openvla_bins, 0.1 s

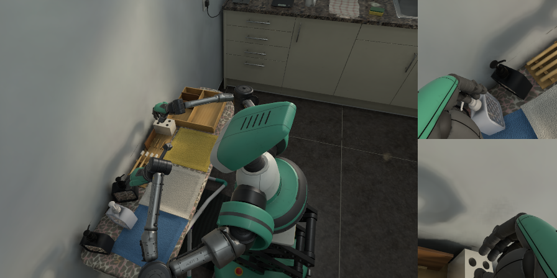R -264 -106 1433, -18 51 84, -77 -60 21, 17, tips 15 31 124, 21 63 126, 4 63 126, -13 64 121, -28 65 109. L -246 183 1054, 5 65 76, 95 20 -23, 96, tips 15 12 123, 21 -106 124, 4 -106 125, -13 -107 122, -28 -104 102. Base. Camera 1903, -5 -65 -76

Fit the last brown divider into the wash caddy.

122 135 124 129 119 120 46 128 128 128 128 128 128 128 128 128 128 128 128 128 128 128 128 128 128 128 128 128 255 128 128 128 128 128 128 128 128 128 128 128 128 128 128 128 128 128 128
